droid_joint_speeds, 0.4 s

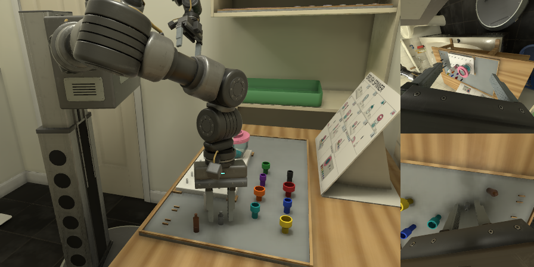R joints 107 61 -129 108 -70 -6 40, 441 -491 31, 1 -14 -99, -100 -7 0, 33. L joints 160 -17 146 140 71 34 157, 340 135 331, -6 -59 -80, 51 67 -53, 110. Torso joints 690. Base. Camera 420 -1072 440, -3 94 -35, 100 3 -2

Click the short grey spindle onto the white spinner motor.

[-0.02, 0.00, 0.00, -0.01, 0.01, -0.01, -0.01, 0.70, 0.00, 0.00, 0.00, 0.00, 0.00, 0.00, 0.00, 0.00, 0.000, 0.000, 0.000, 0.000]
